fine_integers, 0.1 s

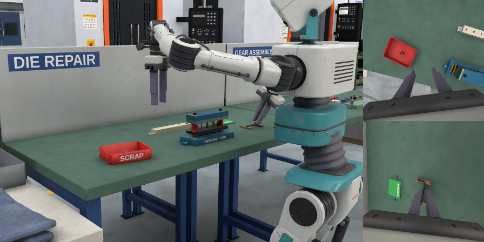R 421 -267 38, 48 -6 -88, -87 11 -48, 15. L 481 338 198, 0 0 -100, 29 -96 0, 55. Base. Camera -593 1431 448, 65 -73 -21, -75 -66 1
42142,-26651,3850,-18233,20691,-5304,1512,48119,33798,19835,-31059,-4634,-27,5519,0,0,0

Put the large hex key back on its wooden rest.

41959,-26646,7299,-18738,21268,-4410,5512,48138,33804,19824,-31060,-4633,-26,5518,0,0,-2
